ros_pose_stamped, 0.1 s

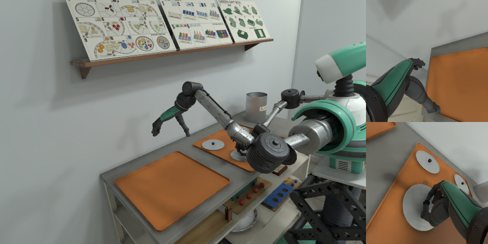R 431 132 12, 3 0 -100, 98 -18 3, 4, tips 18 32 106, 19 59 107, 6 43 71, -10 40 63, -21 39 57. L 469 575 292, 1 0 -100, -85 -53 -1, 96, tips 15 21 118, 21 -114 119, 4 -115 120, -12 -115 117, -28 -112 97. Base. Camera -193 1035 664, 73 -57 -37, -64 -76 -7
right_pose: {position: {x: 0.4310, y: 0.1321, z: 0.0122}, orientation: {x: 0.769, y: 0.639, z: 0.011, w: 0.009}}
right_gripper: {position: 0.0037}
right_thumb: {thumb_x: 0.0182, thumb_y: 0.0324, thumb_z: 0.1058}
right_index: {index_x: 0.0187, index_y: 0.0588, index_z: 0.1070}
right_middle: {middle_x: 0.0064, middle_y: 0.0434, middle_z: 0.0709}
right_ring: {ring_x: -0.0096, ring_y: 0.0400, ring_z: 0.0632}
right_little: {little_x: -0.0208, little_y: 0.0389, little_z: 0.0571}
left_pose: {position: {x: 0.4694, y: 0.5752, z: 0.2924}, orientation: {x: -0.874, y: 0.486, z: -0.002, w: 0.002}}
left_gripper: {position: 0.0960}
left_thumb: {thumb_x: 0.0148, thumb_y: 0.0212, thumb_z: 0.1185}
left_index: {index_x: 0.0208, index_y: -0.1141, index_z: 0.1194}
left_middle: {middle_x: 0.0039, middle_y: -0.1153, middle_z: 0.1199}
left_ring: {ring_x: -0.0123, ring_y: -0.1151, ring_z: 0.1169}
left_little: {little_x: -0.0278, little_y: -0.1120, little_z: 0.0968}
base: {forward: 0.0000, left: 0.0000, turn_left: 0.000}

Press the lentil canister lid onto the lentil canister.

right_pose: {position: {x: 0.4312, y: 0.1317, z: 0.0129}, orientation: {x: 0.769, y: 0.639, z: 0.011, w: 0.009}}
right_gripper: {position: 0.0000}
right_thumb: {thumb_x: 0.0188, thumb_y: 0.0386, thumb_z: 0.1032}
right_index: {index_x: 0.0197, index_y: 0.0517, index_z: 0.1041}
right_middle: {middle_x: 0.0064, middle_y: 0.0434, middle_z: 0.0687}
right_ring: {ring_x: -0.0096, ring_y: 0.0401, ring_z: 0.0609}
right_little: {little_x: -0.0201, little_y: 0.0399, little_z: 0.0545}
left_pose: {position: {x: 0.4696, y: 0.5753, z: 0.2923}, orientation: {x: -0.874, y: 0.486, z: -0.002, w: 0.002}}
left_gripper: {position: 0.0958}
left_thumb: {thumb_x: 0.0149, thumb_y: 0.0212, thumb_z: 0.1184}
left_index: {index_x: 0.0208, index_y: -0.1140, index_z: 0.1194}
left_middle: {middle_x: 0.0039, middle_y: -0.1153, middle_z: 0.1204}
left_little: {little_x: -0.0278, little_y: -0.1127, little_z: 0.0964}
